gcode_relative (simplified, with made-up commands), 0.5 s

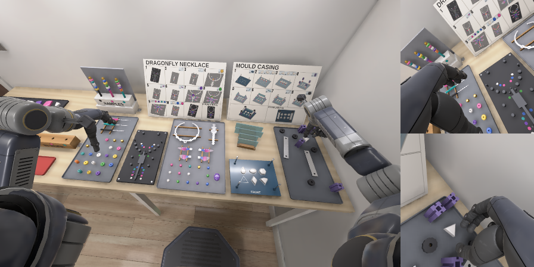R 600 -475 68, -2 0 -100, 32 -95 -1, 25, tips 15 27 124, 23 67 125, 6 67 126, -10 40 66, -22 39 60. L 404 368 230, 0 0 -100, -100 0 0, 96, tips 15 12 123, 21 -106 124, 4 -106 125, -13 -107 122, -28 -104 102. Base. Camera 108 7 663, 60 5 -80, 9 -100 0

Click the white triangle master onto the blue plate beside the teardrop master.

T1 G91 G1 X10.8 Y-14.1 Z-24.4 A0.0 B-0.6 C-7.3 S24.8
